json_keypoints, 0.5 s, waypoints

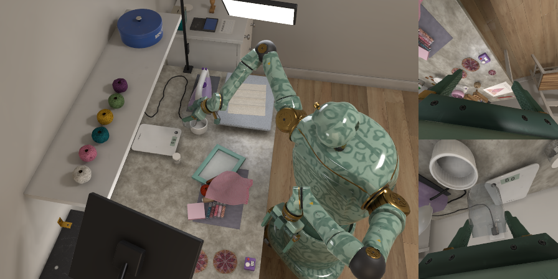R 351 -659 147, 45 -61 -65, 80 59 0, 70. L 427 62 199, 42 1 -91, -1 100 0, 110. Camera 911 405 1493, -33 -52 -79, -83 56 -2
{"right": {"points": [296.3, -586.1, 225.2, 314.6, -686.1, 147.2, 386.9, -632.7, 147.5]}, "left": {"points": [377.0, 60.8, 308.3, 426.5, 126.5, 199.5, 427.2, -3.5, 198.9]}}

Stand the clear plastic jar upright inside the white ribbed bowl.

{"right": {"points": [242.8, -594.9, 211.7, 264.8, -691.4, 133.4, 327.8, -645.6, 133.3]}, "left": {"points": [378.0, 61.0, 308.7, 427.8, 126.5, 199.8, 427.6, -3.5, 199.1]}}
